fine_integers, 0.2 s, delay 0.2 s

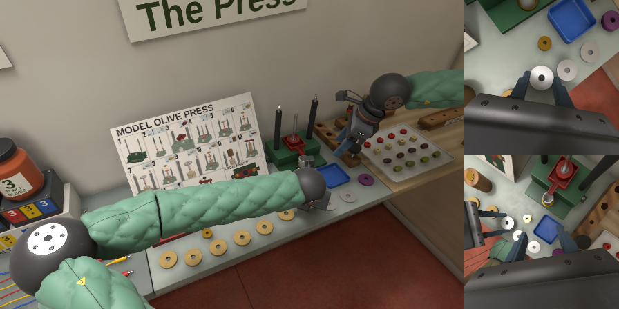R 709 -199 154, 26 26 -93, 73 -68 1, 57. L 646 -71 33, 33 -37 -87, -75 -66 0, 45. Base. Camera 238 300 725, 69 -24 -69, -38 -92 -6
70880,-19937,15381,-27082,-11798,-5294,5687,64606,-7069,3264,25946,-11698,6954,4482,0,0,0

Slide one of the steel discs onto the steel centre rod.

65383,-21818,12779,-28627,-6316,-7545,5687,72111,-10303,9878,28131,-7424,7559,4037,-13,-5,3
